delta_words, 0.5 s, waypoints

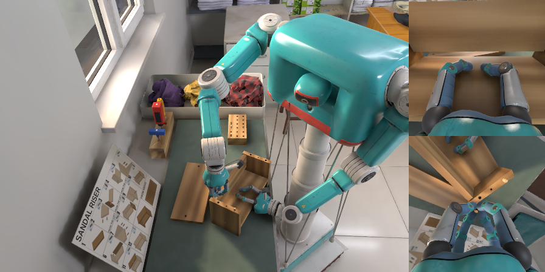R -15 875 657, 1 100 1, -45 1 -89, 3, tips 0 -9 123, 8 0 123, 0 7 123, -8 0 123. L 74 1032 753, -86 6 50, 32 -70 64, 19, tips 0 18 122, 19 0 123, 0 -14 122, -13 0 122. Base. Camera 1090, -5 68 73, 100 7 0

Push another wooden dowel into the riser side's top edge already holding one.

R right 1 down 16 near 8 cw 2 tipleft 1 close 3t500508495i488500492m500488493r513500492 L up 1 tipaway 0 close 15t499474484i459499463m497540458r539499458 B500500500
